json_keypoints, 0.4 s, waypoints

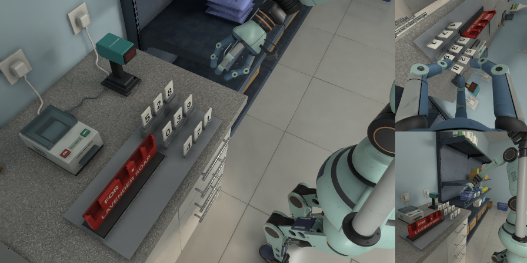R 418 171 216, 18 75 -64, 63 41 66, 40, tips 0 -28 146, 24 14 147, -24 14 147. Base. Camera 37 693 831, 38 -43 -82, -73 -68 2
{"arm": {"points": [396.0, 81.6, 292.5, 399.0, 158.7, 195.8, 436.7, 183.6, 235.6], "thumb": [0.0, -28.3, 146.5], "index": [24.2, 14.1, 146.9], "middle": [-24.2, 14.1, 146.9]}, "base": [0.0, 0.0, 0.000]}

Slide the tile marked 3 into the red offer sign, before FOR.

{"arm": {"points": [501.5, 173.4, 224.7, 470.6, 244.7, 128.4, 491.5, 283.7, 169.6], "thumb": [0.0, -29.1, 146.9], "index": [24.4, 14.3, 147.0], "middle": [-24.4, 14.3, 147.0]}, "base": [0.0, 0.1, 0.000]}
